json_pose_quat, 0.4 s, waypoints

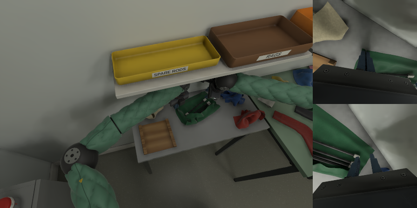R 843 -164 53, 34 0 -94, 86 -39 32, 30. L 822 26 13, 0 1 -100, 29 -96 0, 2. Base. Camera 417 211 748, 52 -9 -85, -21 -98 -3
{"right": {"position": [0.843, -0.164, 0.053], "rotation": [0.096, 0.822, 0.542, 0.147], "gripper": 0.030}, "left": {"position": [0.822, 0.026, 0.013], "rotation": [0.003, -0.989, -0.145, -0.001], "gripper": 0.002}, "base": [0.000, 0.000, 0.000]}

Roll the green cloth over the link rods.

{"right": {"position": [0.848, -0.164, 0.049], "rotation": [0.073, 0.883, 0.432, 0.170]}, "left": {"position": [0.822, 0.026, 0.011], "rotation": [0.003, -0.990, -0.144, -0.001], "gripper": 0.000}}
